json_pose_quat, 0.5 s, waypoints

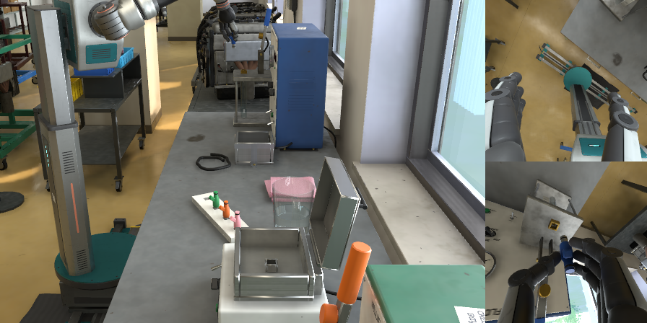R 697 -29 409, 38 10 -92, 0 99 11, 16, tips 0 -16 144, 23 14 146, 0 18 147, -23 14 146. L 434 213 515, 0 0 -100, 0 -100 0, 126, tips 0 76 145, 23 -74 147, 0 -74 147, -23 -74 147. Base. Camera -497 -2092 735, 48 80 -37, 86 -52 0
{"right": {"position": [0.697, -0.029, 0.409], "rotation": [0.192, 0.010, 0.980, 0.052], "gripper": 0.016, "thumb": [0.000, -0.016, 0.144], "index": [0.023, 0.014, 0.146], "middle": [0.000, 0.018, 0.147], "ring": [-0.023, 0.014, 0.146]}, "left": {"position": [0.434, 0.213, 0.515], "rotation": [0.000, 1.000, 0.001, 0.000], "gripper": 0.126, "thumb": [0.000, 0.076, 0.145], "index": [0.023, -0.074, 0.147], "middle": [0.000, -0.074, 0.147], "ring": [-0.023, -0.074, 0.147]}, "base": [0.000, 0.000, 0.000]}

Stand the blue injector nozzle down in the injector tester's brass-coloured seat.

{"right": {"position": [0.734, -0.048, 0.347], "rotation": [0.191, 0.014, 0.980, 0.050], "gripper": 0.002, "thumb": [0.000, -0.013, 0.142], "index": [0.023, 0.014, 0.145], "middle": [0.000, 0.011, 0.145], "ring": [-0.023, 0.014, 0.145]}, "left": {"position": [0.434, 0.214, 0.515], "rotation": [0.001, 1.000, 0.001, 0.000]}}
